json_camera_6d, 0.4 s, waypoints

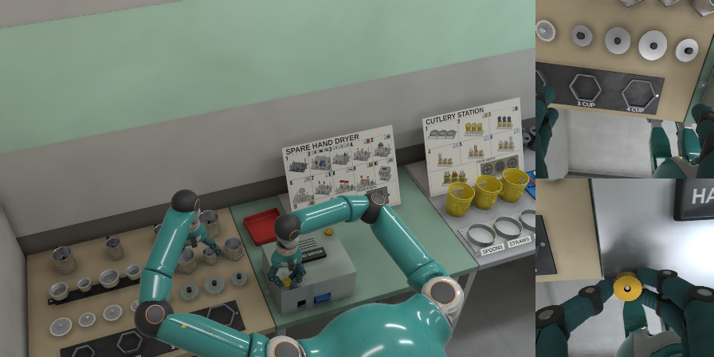R 54 303 1658, 1 74 68, 95 -22 22, 21, tips 0 -18 146, 12 19 147, -12 19 147. L -212 236 1610, 1 74 68, 92 -27 28, 126, tips 0 75 145, 12 -74 147, -12 -74 147. Base. Camera 2346, -1 -74 -68
{"right": {"position": [0.054, 0.303, 1.658], "rotation": [-0.308, -0.642, 0.702, 0.951, -0.215, 0.220], "gripper": 0.021, "thumb": [0.000, -0.018, 0.146], "index": [0.012, 0.019, 0.147], "middle": [-0.012, 0.019, 0.147]}, "left": {"position": [-0.212, 0.236, 1.610], "rotation": [-0.389, -0.620, 0.681, 0.921, -0.270, 0.281], "gripper": 0.126, "thumb": [0.000, 0.075, 0.145], "index": [0.012, -0.074, 0.147], "middle": [-0.012, -0.074, 0.147]}, "base": [0.000, 0.000, 0.000]}

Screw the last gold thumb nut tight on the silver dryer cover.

{"right": {"position": [0.054, 0.303, 1.659], "rotation": [0.399, -0.624, 0.672, 0.917, 0.263, -0.301], "gripper": 0.003, "thumb": [0.000, -0.009, 0.142], "index": [0.012, 0.009, 0.144], "middle": [-0.012, 0.010, 0.144]}, "left": {"position": [-0.212, 0.236, 1.610], "rotation": [-0.389, -0.620, 0.681, 0.921, -0.270, 0.281], "gripper": 0.126, "thumb": [0.000, 0.075, 0.145], "index": [0.012, -0.074, 0.147], "middle": [-0.012, -0.074, 0.147]}, "base": [0.000, 0.000, 0.000]}
